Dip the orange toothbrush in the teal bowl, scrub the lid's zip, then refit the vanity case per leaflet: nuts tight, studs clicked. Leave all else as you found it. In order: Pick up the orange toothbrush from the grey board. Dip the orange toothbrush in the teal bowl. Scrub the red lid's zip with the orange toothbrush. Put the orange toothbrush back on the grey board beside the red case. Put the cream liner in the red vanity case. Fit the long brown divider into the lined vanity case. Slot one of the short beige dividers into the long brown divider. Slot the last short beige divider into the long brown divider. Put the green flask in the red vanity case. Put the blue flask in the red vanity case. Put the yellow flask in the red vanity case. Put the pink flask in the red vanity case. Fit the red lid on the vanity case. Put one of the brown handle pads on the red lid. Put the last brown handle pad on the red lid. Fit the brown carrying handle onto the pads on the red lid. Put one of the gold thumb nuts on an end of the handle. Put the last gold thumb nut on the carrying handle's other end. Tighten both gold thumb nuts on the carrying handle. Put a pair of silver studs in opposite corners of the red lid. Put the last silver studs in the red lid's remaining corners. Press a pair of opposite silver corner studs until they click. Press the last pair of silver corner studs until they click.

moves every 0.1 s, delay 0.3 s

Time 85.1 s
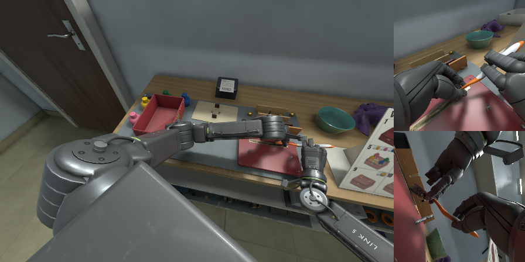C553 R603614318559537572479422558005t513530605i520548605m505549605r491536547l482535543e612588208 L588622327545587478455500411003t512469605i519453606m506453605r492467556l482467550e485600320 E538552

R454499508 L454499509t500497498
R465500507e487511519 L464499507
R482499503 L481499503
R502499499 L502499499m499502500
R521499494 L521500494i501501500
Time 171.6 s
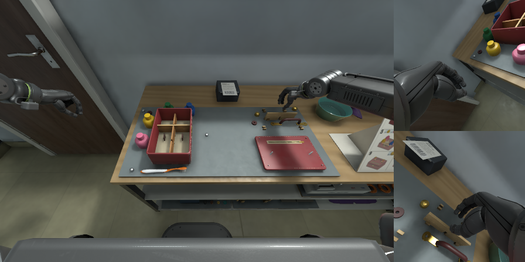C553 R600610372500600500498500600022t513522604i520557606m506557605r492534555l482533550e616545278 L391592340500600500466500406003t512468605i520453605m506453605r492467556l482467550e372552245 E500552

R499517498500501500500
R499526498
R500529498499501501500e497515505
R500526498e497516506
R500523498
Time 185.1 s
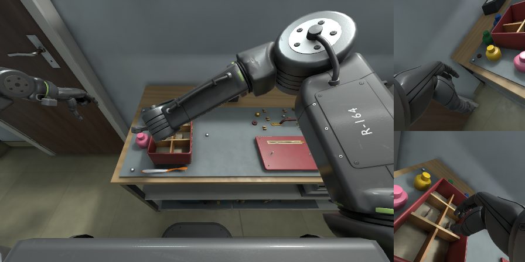C553 R482603330498600510506490599019t512524605i520555606m506555606r491534555l482533550e546528306 L402594345500600499467500406042t513497605i513421605m505463562r492467556l482467550e374553250 E500552

R569491501498491499500e578498478 L561507534501497500500t500487499i500509500m500500499r500500499
R569491501498490499500e577500471 L561507534t500499500i500503500m500501500
R569491501498490499500e579508464 L561507533501498501500t500492499i500511499
R568491501498490499500e579519458 L561507533501498501500t500505500i500497500m500500501
R568491501498491499500e577529452 L561507533501498500500i500497500
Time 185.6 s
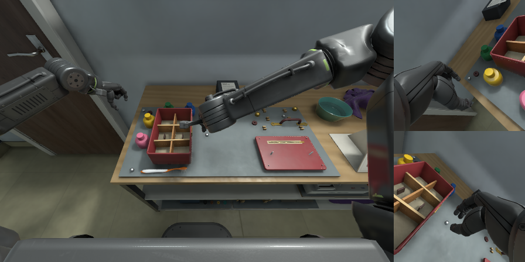C553 R510599331498600506493494600019t512524605i520555606m506555606r491534555l482533550e576520300 L426597360500600499470499405026t513487604i513433605m505463562r492467555l482467550e382557270 E500552

R569491502498491499500e569533447 L560509534501498500500
R569491501498491498500e561535443 L558511533501498500500
R568491502498491498500e550531442 L551513529501498500500
R566491501498491498500e540531444 L542513523501498500500
R560492501499491499500e529528451 L526509514
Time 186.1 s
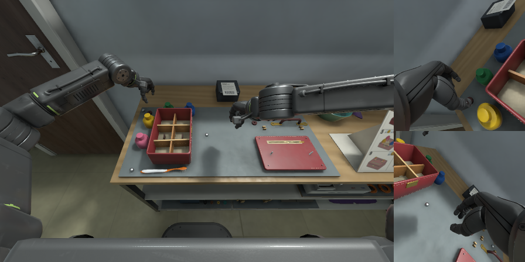C553 R538596332498600503479497598019t512524605i520555606m506555606r491534555l482533550e608528282 L451601375500600499473499404029t513490604i513432605m505463563r492467555l482467550e397559290 E500552

R550493501499493499500e519523463 L512505506
R532495500499495499500
R515497499 L499500499501500500500
R504498499500499499500
hold
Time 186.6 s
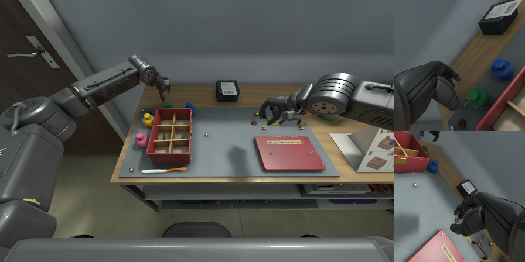C553 R563593333499600501467499594019t512524605i520555606m506555606r491534555l482533550e625541259 L465605383500600499475499403030t513490604i513432605m505463563r492467555l482467550e412562300 E500552

hold
hold
hold
R499500499 L498499499
R498500499
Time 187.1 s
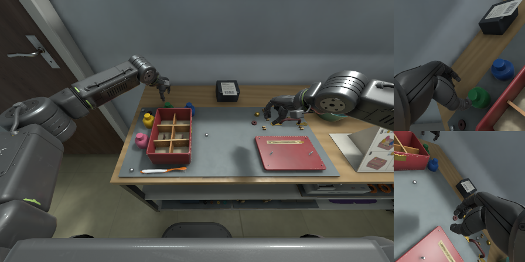C553 R566592333500600500466500594019t512524605i520555606m506555606r491534555l482533550e626542256 L465605383500600500475500403030t513490604i513432605m505463563r492467555l482467550e412562300 E500552

hold
hold
hold
L498511499
L498523499
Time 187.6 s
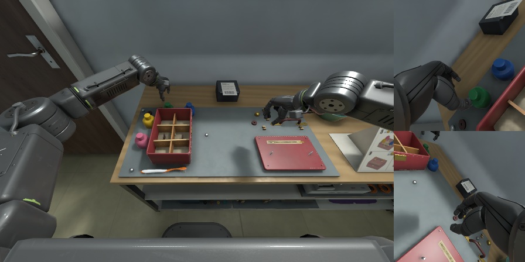C553 R566592333500600500466500594019t512524605i520555606m506555606r491534555l482533550e626542256 L465605383500600500475500403030t513490604i513432605m505463563r492467555l482467550e412562300 E500552

L498530499
L498528499
L498524499
L499520499
L500513499
